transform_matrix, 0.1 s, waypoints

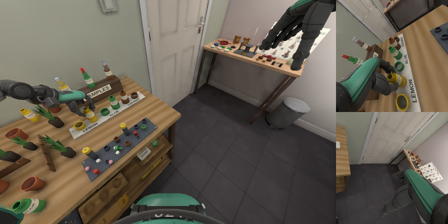R 425 -275 349, 0 -1 -100, 100 0 0, 96, tips 15 -12 123, 21 106 124, 4 106 125, -13 107 122, -28 104 102. L 481 376 71, 1 1 -100, -90 43 -1, 24, tips 16 -26 124, 24 -66 126, 6 -65 125, -10 -43 56, -22 -41 51. Base. Head 0 42. Camera 133 0 462, 66 0 -75, 0 -100 0
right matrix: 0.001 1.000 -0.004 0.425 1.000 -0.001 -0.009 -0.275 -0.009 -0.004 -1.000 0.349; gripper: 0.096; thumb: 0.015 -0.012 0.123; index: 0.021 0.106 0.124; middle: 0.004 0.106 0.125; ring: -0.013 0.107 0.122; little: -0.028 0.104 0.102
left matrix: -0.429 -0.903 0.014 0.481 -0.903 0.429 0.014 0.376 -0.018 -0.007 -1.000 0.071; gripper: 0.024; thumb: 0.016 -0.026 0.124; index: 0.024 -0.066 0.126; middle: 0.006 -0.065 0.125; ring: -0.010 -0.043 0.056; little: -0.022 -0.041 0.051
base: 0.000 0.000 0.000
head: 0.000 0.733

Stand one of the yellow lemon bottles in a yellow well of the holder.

right matrix: 0.000 1.000 -0.001 0.425 1.000 0.000 0.000 -0.275 0.000 -0.001 -1.000 0.349
left matrix: -0.429 -0.903 0.015 0.481 -0.903 0.429 0.014 0.376 -0.020 -0.008 -1.000 0.066; gripper: 0.010; thumb: 0.016 -0.035 0.122; index: 0.023 -0.059 0.123; middle: 0.006 -0.061 0.123; little: -0.021 -0.041 0.051
base: 0.000 0.000 -0.001
head: -0.001 0.728
